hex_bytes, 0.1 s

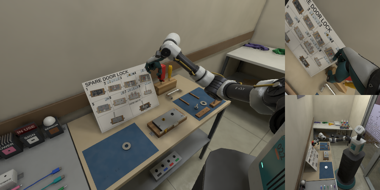R 58 415 744, 7 100 0, -81 6 58, 24, tips 16 20 114, 16 74 115, 6 44 73, -10 40 65, -21 39 59. Base. Camera 1452, -2 61 79, 100 3 0

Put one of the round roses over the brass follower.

91E79F8428217E9759AF2800800800800800800800800800800800800800800800800800800
